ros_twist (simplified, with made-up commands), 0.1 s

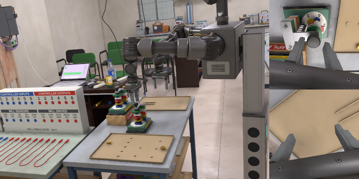R 551 -200 151, 0 0 -100, 99 -14 0, 86. L 547 213 190, 0 0 -100, 8 100 0, 40. Base. Camera -291 1690 746, 47 -84 -27, -88 -46 -12

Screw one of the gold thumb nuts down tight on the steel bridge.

right_twist: {linear: {x: 0.000, y: 0.000, z: 0.000}, angular: {x: 0.00, y: 0.00, z: 0.00}}
right_gripper: {position: 0.086}
left_twist: {linear: {x: 0.057, y: 0.173, z: 0.015}, angular: {x: -0.01, y: -0.01, z: 0.18}}
left_gripper: {position: 0.040}
cmd_vel: {linear: {x: 0.000, y: 0.000}, angular: {z: 0.00}}
